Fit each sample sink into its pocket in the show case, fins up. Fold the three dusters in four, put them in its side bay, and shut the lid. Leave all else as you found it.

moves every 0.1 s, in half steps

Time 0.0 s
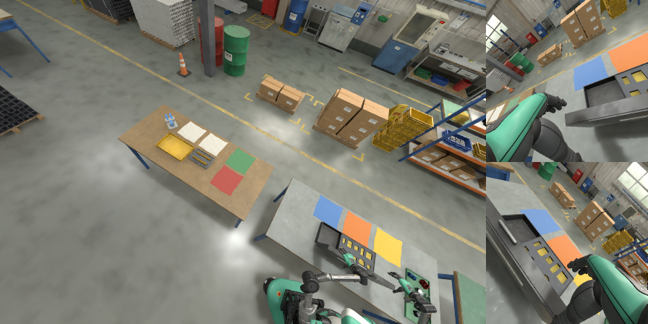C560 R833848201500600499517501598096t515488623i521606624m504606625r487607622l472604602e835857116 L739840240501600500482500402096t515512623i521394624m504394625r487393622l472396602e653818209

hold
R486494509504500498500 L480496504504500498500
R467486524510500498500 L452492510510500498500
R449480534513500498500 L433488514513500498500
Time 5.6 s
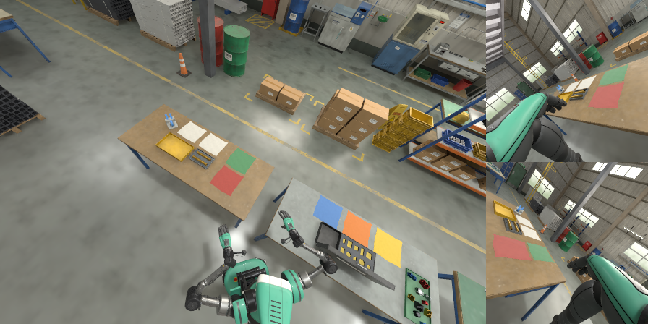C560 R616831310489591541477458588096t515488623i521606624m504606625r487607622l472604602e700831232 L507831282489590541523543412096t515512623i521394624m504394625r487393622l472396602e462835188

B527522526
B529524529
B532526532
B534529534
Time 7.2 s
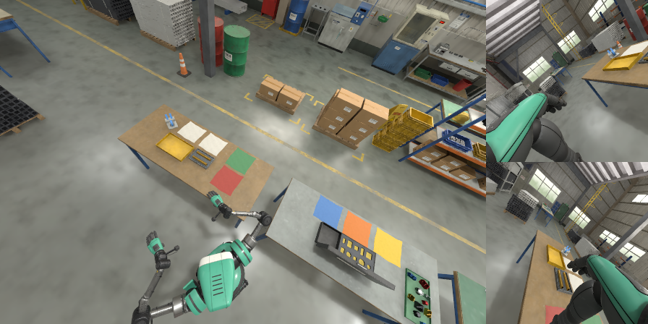C560 R472831344472591532440458569096t515488623i521606624m504606625r487607622l472604602e584831311 L388831270472591532559542432096t515512623i521394624m504394625r487393622l472396602e391835167

B541535541
B540534539
B539533538
B537532537
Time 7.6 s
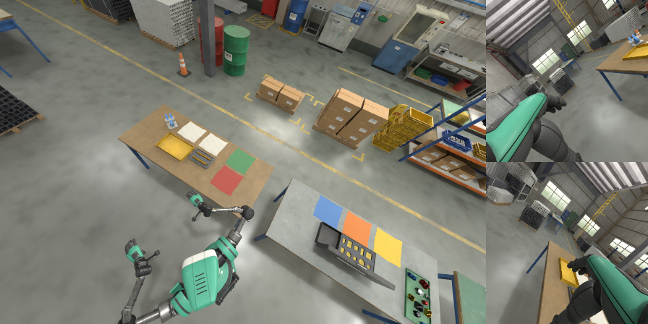C560 R434831342469591528433458561096t515488623i521606624m504606625r487607622l472604602e549831322 L359831258469591528567542439096t515512623i521394624m504394625r487393622l472396602e374835156

B535530535
B533528533
B531526531
B529524529
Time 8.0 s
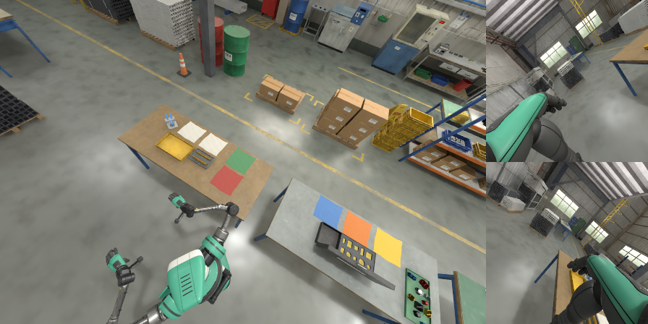C560 R403831336466591525427458554096t515488623i521606624m504606625r487607622l472604602e518831328 L336831246466591525573542446096t515512623i521394624m504394625r487393622l472396602e361835145

B527522526
B524520523
B521517520
B518515517
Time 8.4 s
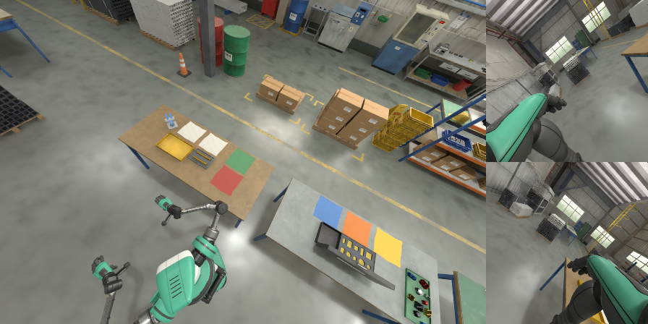C560 R382831331465591523424458549096t515488623i521606624m504606625r487607622l472604602e496831330 L321831236464591523576542451096t515512623i521394624m504394625r487393622l472396602e352835137

B515512514
B511509511
B508506508
B505504505
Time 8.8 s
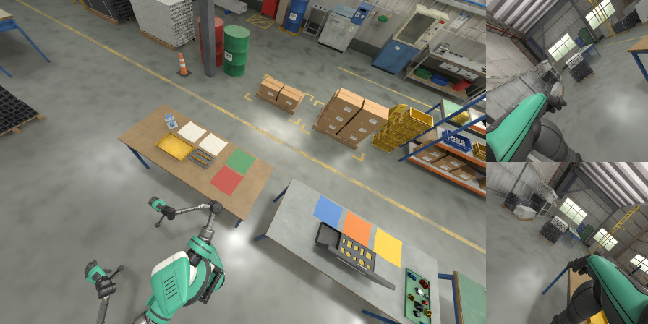C560 R373831328464591521422458547096t515488623i521606624m504606625r487607622l472604602e485831331 L315831232464591522578542453096t515512623i521394624m504394625r487393622l472396602e348835133

hold
hold
hold
hold
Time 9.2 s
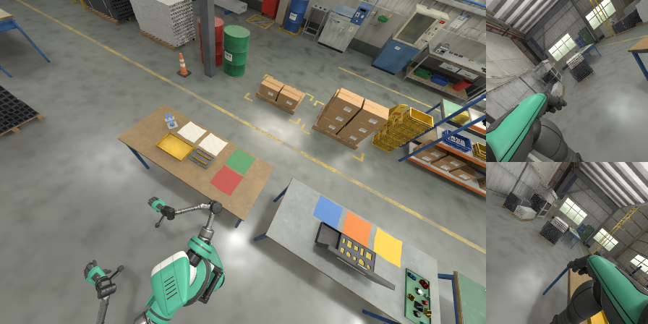C560 R373831328464591521422458547096t515488623i521606624m504606625r487607622l472604602e484831331 L315831231463591522578543454096t515512623i521394624m504394625r487393622l472396602e348835132

hold
hold
hold
B501500500
B503500500
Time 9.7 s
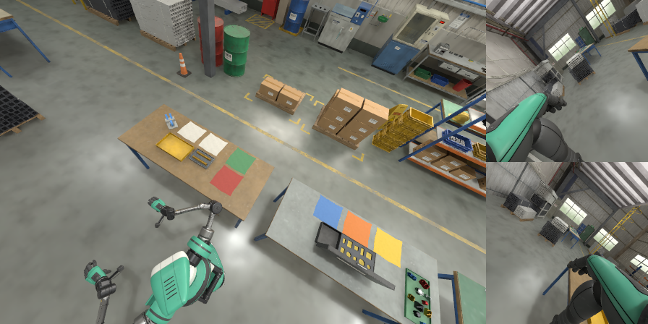C560 R372831328464591521422458547096t515488623i521606624m504606625r487607622l472604602e484831331 L315831231463591522578542454096t515512623i521394624m504394625r487393622l472396602e348835132

B504500500
B506500500
B507500500
B508500500
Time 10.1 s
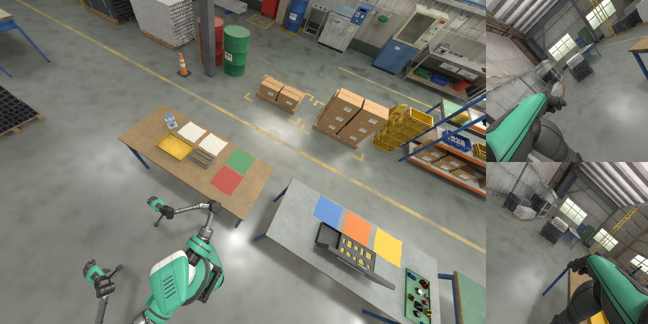C560 R370831329464591521422458547096t515488623i521606624m504606625r487607622l472604602e482831332 L313831233463591522578543454096t515512623i521394624m504394625r487393622l472396602e346835134

B509500500
B511500500
B512500500
B513500500
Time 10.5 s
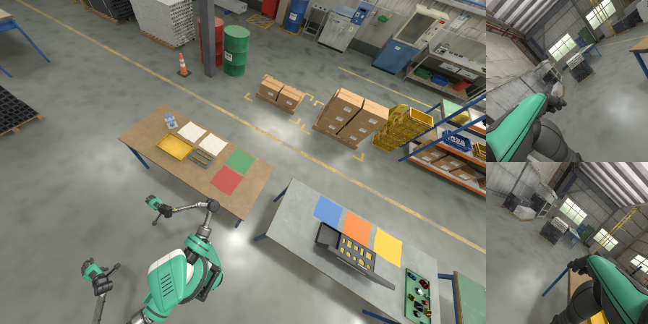C560 R367831331464591521422458547096t515488623i521606624m504606625r487607622l472604602e478831335 L309831235463590522578543454096t515512623i521394624m504394625r487393622l472396602e342835136

B514500500
B516499500
B517499500
B518500500
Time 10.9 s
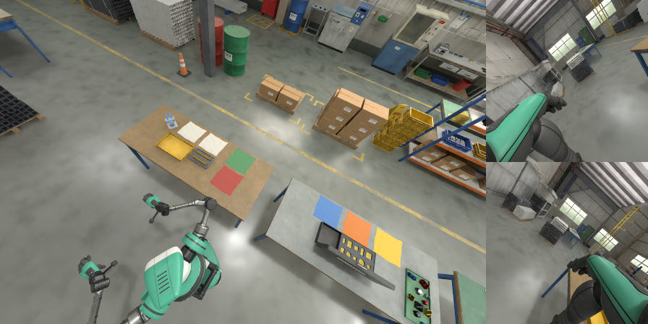C560 R361831335464591521422458547096t515488623i521606624m504606625r487607622l472604602e473831338 L303831238463590522578543454096t515512623i521394624m504394625r487393622l472396602e336835140

B519500500
B521500500
B522500500
B523500500
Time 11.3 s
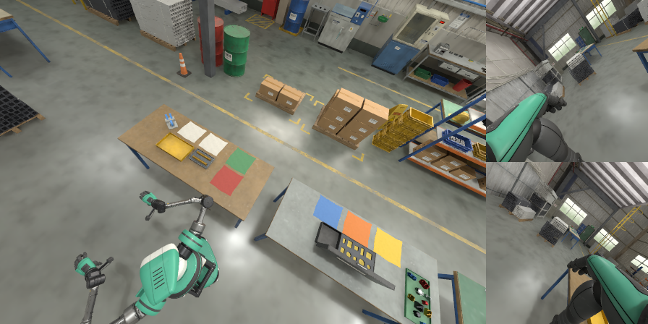C560 R353831339464591521422458547096t515488623i521606624m504606625r487607622l472604602e465831343 L296831243463590522578543454096t515512623i521394624m504394625r487393622l472396602e329835144

B524500500
B525500500
B526499500
B527499500
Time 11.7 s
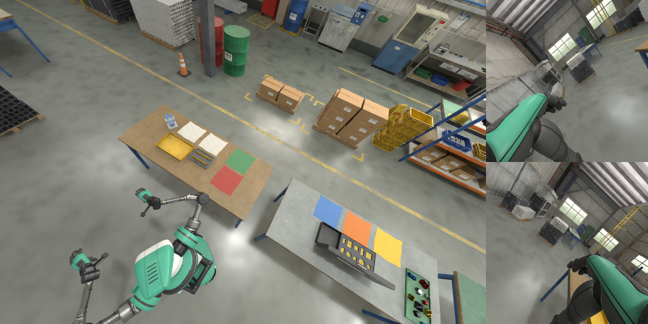C560 R344831345464591521422458547096t515488623i521606624m504606625r487607622l472604602e456831348 L286831249463591522578543454096t515512623i521394624m504394625r487393622l472396602e319835150

B528500500
B529500500
B531500500
B532500500
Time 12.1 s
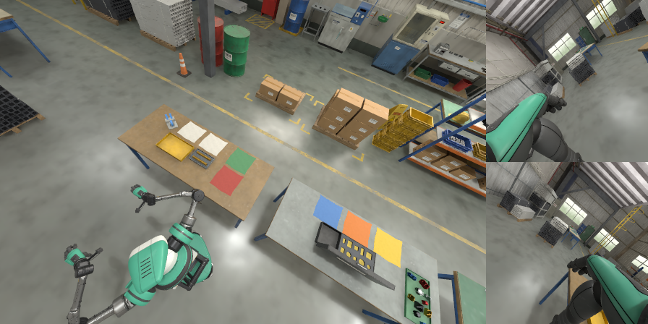C560 R333831352464591521422458547096t515488623i521606624m504606625r487607622l472604602e445831355 L276831255463591522578543454096t515512623i521394624m504394625r487393622l472396602e309835156

B532500500
B533499500
B534499500
B535499500
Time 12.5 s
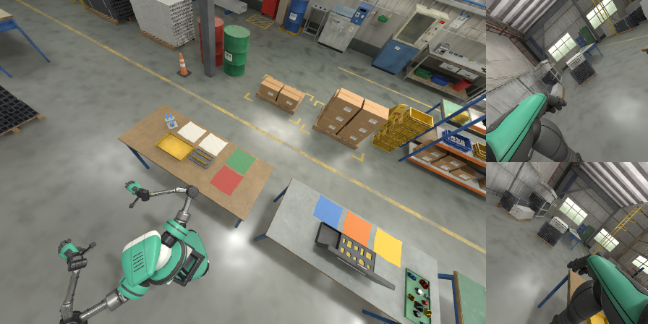C560 R321831359464591521422458547096t515488623i521606624m504606625r487607622l472604602e433831363 L264831263463591522578543454096t515512623i521394624m504394625r487393622l472396602e296835164

B536500500
B537500500
B538500500
B539499500
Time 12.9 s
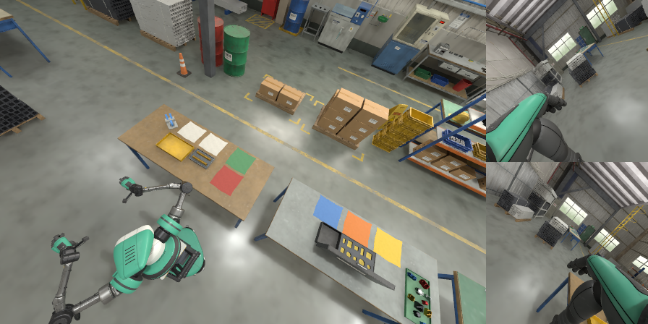C560 R307831367464591521422458547096t515488623i521606624m504606625r487607622l472604602e419831371 L250831271463591522578542454096t515512623i521394624m504394625r487393622l472396602e283835172

B539499500
B540500500
B540500500
B541500500
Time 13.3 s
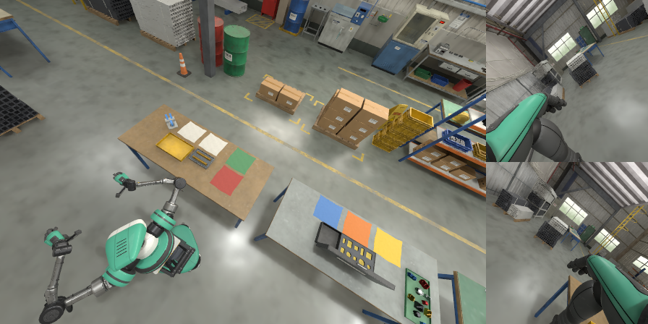C560 R293831377464591521422458547096t515488623i521606624m504606625r487607622l472604602e404831380 L235831280463591522578543454096t515512623i521394624m504394625r487393622l472396602e268835181

B542499500
B543499500
B543499500
B543500500
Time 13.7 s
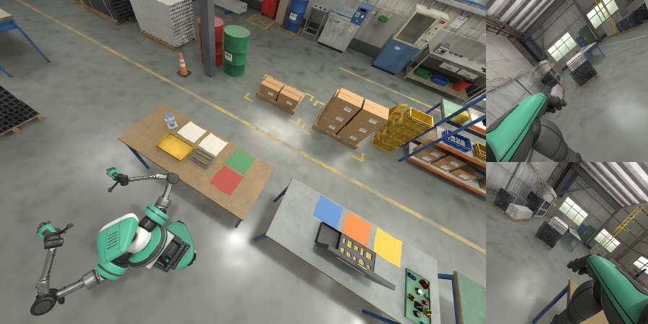C560 R277831386464591521422458547096t515488623i521606624m504606625r487607622l472604602e389831389 L219831290463591522578542454096t515512623i521394624m504394625r487393622l472396602e252835191

B544500500
B544500500
B545500500
B545499500
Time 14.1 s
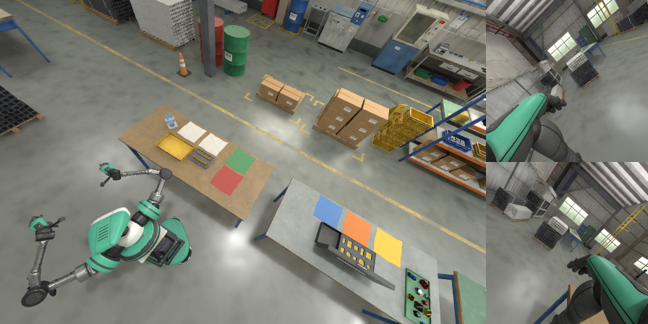C560 R260831396464591521422458547096t515488623i521606624m504606625r487607622l472604602e372831399 L203831299463591522578542454096t515512623i521394624m504394625r487393622l472396602e236835201

B546499500
B546499500
B546500500
B546500500
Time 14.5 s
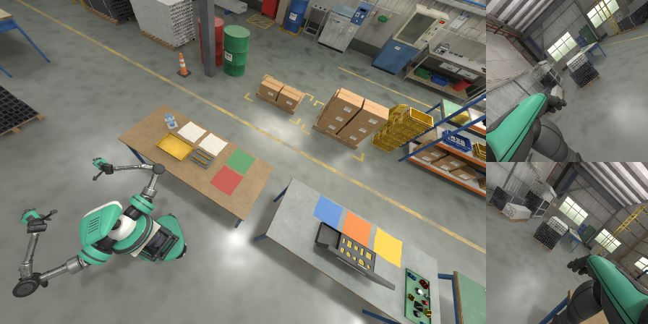C560 R246831405464591521422458547096t515488623i521606624m504606625r487607622l472604602e355831410 L188831309463591522578542454096t515512623i521394624m504394625r487393622l472396602e219835211

B547500500
B547499500
B547499501
B547500500
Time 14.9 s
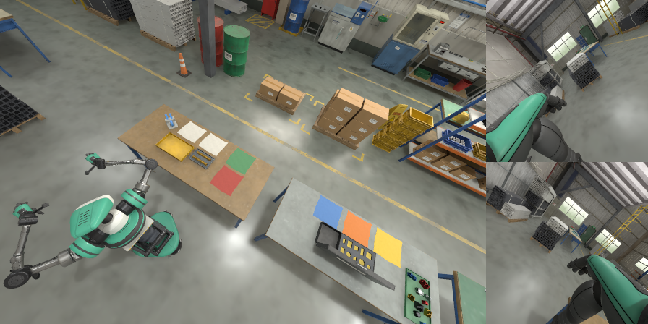C560 R226831417464591521422458547096t515488623i521606624m504606625r487607622l472604602e338831420 L168831321463591522578542454096t515512623i521394624m504394625r487393622l472396602e202835222

B547500500
B547500500
B547499500
B547499500
